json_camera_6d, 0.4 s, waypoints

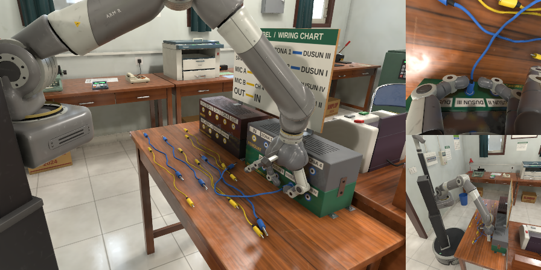R 238 160 822, 1 86 51, -56 -42 72, 17, tips 0 -21 158, 30 120 162, 0 19 160, -30 122 159. Base. Camera 494, 0 -93 -37
{"arm": {"position": [0.238, 0.160, 0.822], "rotation": [-0.831, 0.292, -0.474, -0.556, -0.418, 0.718], "gripper": 0.017, "thumb": [0.000, -0.021, 0.158], "index": [0.030, 0.120, 0.162], "middle": [0.000, 0.019, 0.160], "ring": [-0.030, 0.122, 0.159]}, "base": [0.000, 0.000, 0.000]}

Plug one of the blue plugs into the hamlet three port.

{"arm": {"position": [0.233, 0.155, 0.818], "rotation": [-0.833, 0.290, -0.471, -0.553, -0.419, 0.720], "gripper": 0.020, "thumb": [0.000, -0.023, 0.158], "index": [0.030, 0.125, 0.157], "middle": [0.000, 0.021, 0.160], "ring": [-0.030, 0.125, 0.156]}, "base": [0.000, 0.000, -0.001]}
